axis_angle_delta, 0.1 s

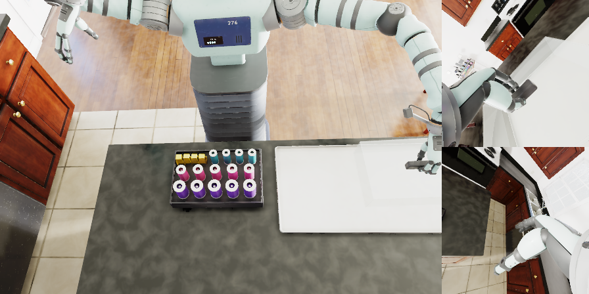R 327 -355 466, 0 0 -100, 83 -56 0, 81, tips 13 -10 103, 18 89 104, 3 90 105. L 555 567 171, 0 0 -100, -100 0 0, 14, tips 13 -26 104, 18 -53 105, 3 -52 105. Base. Camera 952 82 1046, -47 -9 -88, -2 100 -10

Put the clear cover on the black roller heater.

right position: 0.0 0.0 0.0
left position: -0.1 -1.7 1.9; rotation: -0.08 -0.98 -0.18 0.3; gripper: 0.0; thumb: 0.1 -1.2 -0.4; index: 0.0 0.7 -0.2; middle: 0.0 0.4 -0.1
base: 0.0 0.0 0.0
